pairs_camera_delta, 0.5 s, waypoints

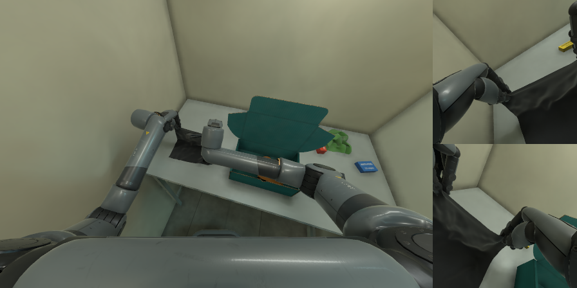R -23 -47 717, -5 40 92, 16 -90 40, 0, tips 11 47 122, 23 47 124, 6 55 128, -12 43 118. L -200 -92 745, 14 45 88, -23 88 -41, 0, tips 14 -41 125, 24 -51 125, 6 -53 126, -13 -48 121. Base. Head 0 54. Camera 684, 0 -58 -81

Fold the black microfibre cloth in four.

R: position x=-7 y=+24 z=-1 thumb thumb_x=+10 thumb_y=+32 thumb_z=-17 index index_x=-2 index_y=-18 index_z=-9 middle middle_x=+0 middle_y=-19 middle_z=-9 ring ring_x=+0 ring_y=+0 ring_z=+0 | L: position x=-8 y=+26 z=-3 thumb thumb_x=+5 thumb_y=-18 thumb_z=-7 index index_x=-1 index_y=+11 index_z=-5 middle middle_x=+0 middle_y=+6 middle_z=-3 ring ring_x=+1 ring_y=+0 ring_z=+0
